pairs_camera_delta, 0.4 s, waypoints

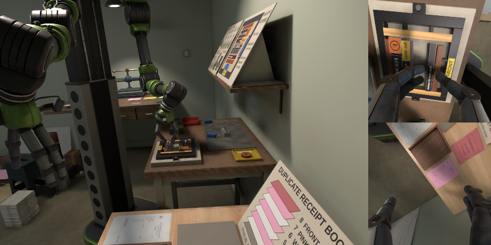R -296 91 470, 7 95 29, 86 9 -50, 126, tips 0 -75 146, 12 74 147, -12 74 147. L -73 80 1129, 14 94 30, -99 13 4, 20, tips 0 19 146, 12 -18 147, -12 -18 146. Base. Camera 473, -7 -96 -29

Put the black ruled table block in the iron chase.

R: position x=+0 y=+0 z=+0 | L: position x=+33 y=-40 z=+18 rotation rx=-9.0 ry=+10.1 rz=-6.4 grip=+72 thumb thumb_x=+0 thumb_y=+40 thumb_z=+0 index index_x=+0 index_y=-41 index_z=+0 middle middle_x=+0 middle_y=-40 middle_z=+0 | base forward=+0 left=+0 turn_left=+0.0
